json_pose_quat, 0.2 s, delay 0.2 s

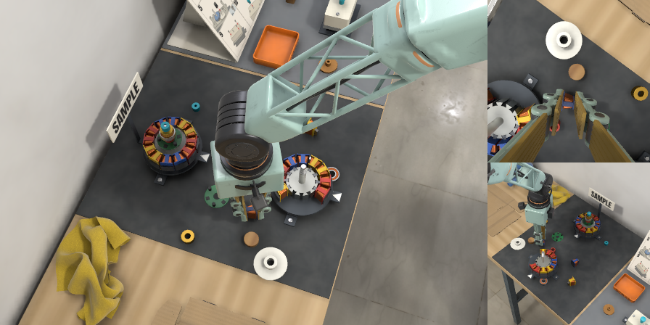R 910 251 51, 0 0 -100, 89 45 0, 21. Camera 731 649 1131, 19 -41 -89, -94 -33 -5
{"arm": {"position": [0.910, 0.251, 0.051], "rotation": [0.001, -0.524, -0.852, -0.001], "gripper": 0.021}}

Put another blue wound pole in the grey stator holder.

{"arm": {"position": [0.909, 0.250, 0.072], "rotation": [0.001, -0.531, -0.847, -0.001], "gripper": 0.013}}
